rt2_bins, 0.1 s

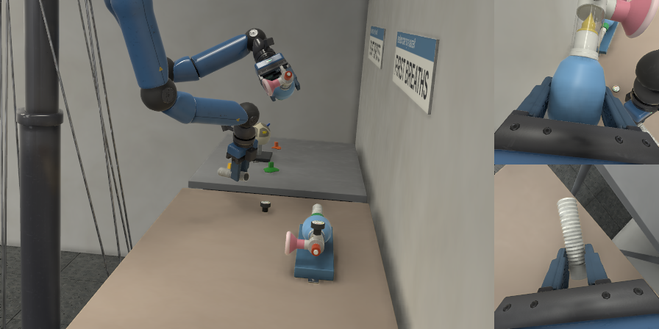R 485 38 85, 6 40 -91, 80 52 28, 28. L 606 3 358, 25 -72 -64, -89 9 -44, 74. Base. Camera -130 -2020 589, 29 93 -21, 96 -28 6

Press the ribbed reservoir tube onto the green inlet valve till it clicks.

0 130 128 134 131 120 132 218 131 125 122 126 139 137 95 128 128 128
